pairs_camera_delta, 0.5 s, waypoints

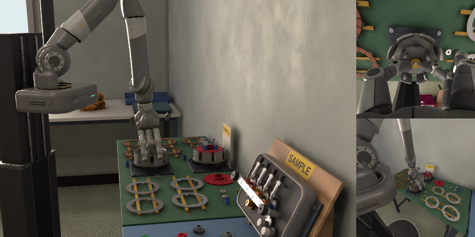R -116 134 1756, 10 98 19, 16 17 -97, 17, tips 0 -21 157, 30 96 176, 0 19 159, -30 95 176. Base. Camera 594, -1 -98 -22

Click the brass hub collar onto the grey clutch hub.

position x=+0 y=+16 z=+4 rotation rx=-0.1 ry=+0.0 rz=+0.4 grip=-14 thumb thumb_x=+0 thumb_y=+20 thumb_z=-11 index index_x=+0 index_y=-1 index_z=+0 middle middle_x=+0 middle_y=-32 middle_z=-19 ring ring_x=+0 ring_y=-1 ring_z=+0
